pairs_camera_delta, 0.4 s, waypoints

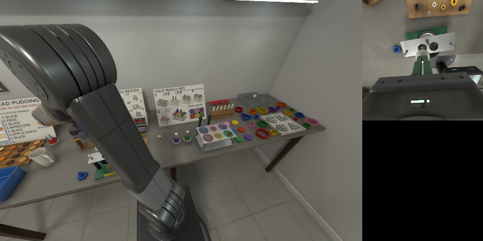R -417 113 599, 0 76 65, 96 -18 21, 4. Base. Camera 685, 0 -76 -65

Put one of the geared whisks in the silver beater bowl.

position x=+0 y=+16 z=+14 rotation rx=+0.0 ry=+0.0 rz=+0.0 grip=-4 | base forward=+0 left=+0 turn_left=+0.0
